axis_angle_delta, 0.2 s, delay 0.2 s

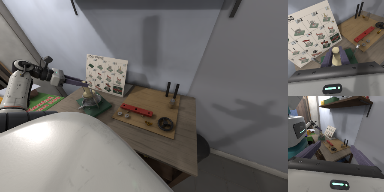R 376 -294 410, 22 96 -19, 97 -23 -6, 128. L 254 699 194, 76 -14 -63, -18 -98 0, 27. Base. Head 43 41. Camera 132 58 552, 55 51 -66, 68 -73 0

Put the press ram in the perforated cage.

right position: 0.0 0.0 0.0
left position: 0.0 0.0 -5.3; gripper: 0.0
base: 0.0 0.0 0.0
head: -0.1 0.0
